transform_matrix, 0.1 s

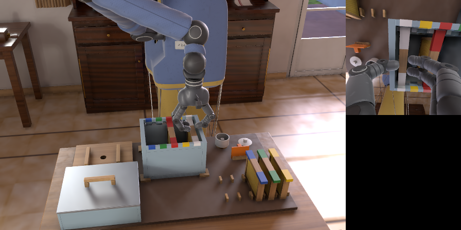R 737 -90 165, 1 0 -100, 1 -100 0, 18, tips 0 -21 159, 15 20 160, -15 20 160. Base. Camera 1803 -281 893, -84 9 -53, 11 99 -1
matrix: 1.000 0.010 0.006 0.737 0.010 -1.000 -0.001 -0.090 0.006 0.001 -1.000 0.165; gripper: 0.018; thumb: 0.000 -0.021 0.159; index: 0.015 0.020 0.160; middle: -0.015 0.020 0.160
base: 0.000 0.000 0.000

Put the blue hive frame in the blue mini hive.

matrix: 1.000 0.010 0.022 0.741 0.010 -1.000 -0.002 -0.086 0.022 0.002 -1.000 0.177; gripper: 0.020; thumb: 0.000 -0.022 0.159; index: 0.015 0.021 0.160; middle: -0.015 0.021 0.160
